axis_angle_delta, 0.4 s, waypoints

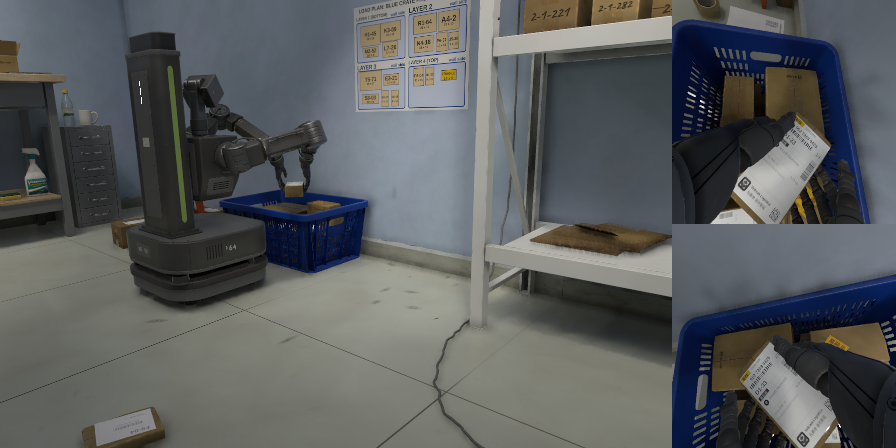R 560 33 361, -33 77 -54, 64 -24 -73, 22, tips 58 74 72, 26 105 95, 5 111 101, -17 105 96, -38 90 82. L 551 35 360, 72 -44 -54, 13 -67 73, 23, tips 57 -73 72, 27 -106 94, 5 -113 100, -17 -105 96, -38 -89 82. Base. Camera -1010 -1697 673, 71 67 -22, 68 -73 -3

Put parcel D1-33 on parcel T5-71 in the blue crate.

right position: 3.4 3.2 -0.2; rotation: 0.02 0.00 -1.00 21.3; gripper: 2.2; thumb: 0.0 0.0 0.0; middle: 0.1 -0.1 0.0; ring: 0.1 -0.5 0.2; little: 0.0 -0.2 0.2
left position: 3.5 2.8 -0.2; rotation: -0.02 0.00 -1.00 21.6; gripper: 2.0; thumb: 0.0 0.0 0.0; index: -0.1 0.3 0.2; middle: -0.1 0.4 0.2; ring: 0.0 0.2 0.2; little: 0.0 0.0 0.1
base: 0.0 0.0 0.0
